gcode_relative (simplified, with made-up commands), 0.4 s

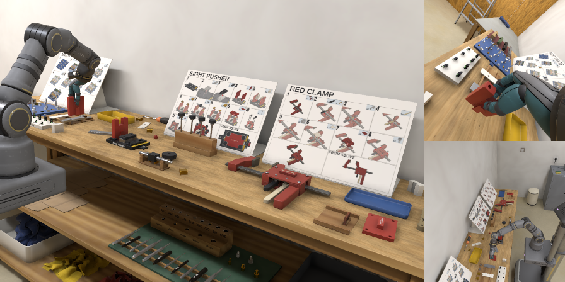R 487 278 104, -1 0 -100, 17 99 0, 11, tips 13 25 104, 21 49 106, 6 50 105. Base. Camera -452 -1025 422, 81 52 -28, 56 -83 7

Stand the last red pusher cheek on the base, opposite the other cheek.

G91 G1 X-0.8 Y-16.6 Z44.4 A-1.2 B0.5 C-16.3 S0.0
